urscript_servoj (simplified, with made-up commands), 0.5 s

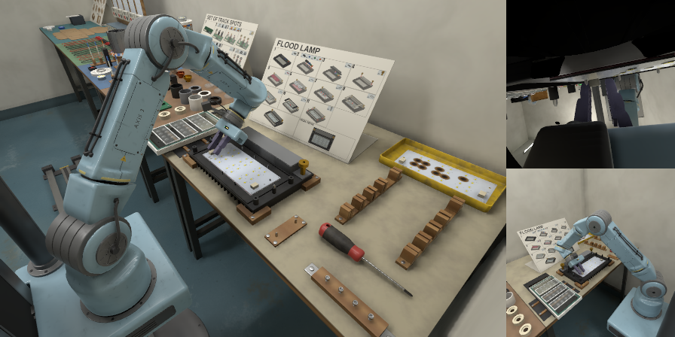R joints -24 38 -13 96 -26 121 -36, 430 147 48, -77 -1 -63, 0 -100 1, 20. Torso joints 336. Base. Camera 99 -479 499, 48 63 -61, 78 -63 -3
servoj([-0.4261, 0.6690, -0.2203, 1.6713, -0.4455, 2.1069, -0.6281])
rq_move(184)
set_torso([0.336])
set_base([0.000, 0.000, 0.0000])

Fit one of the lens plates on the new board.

servoj([-0.4274, 0.6402, -0.2057, 1.6556, -0.4804, 2.1484, -0.6415])
set_base([0.000, 0.000, -0.0002])
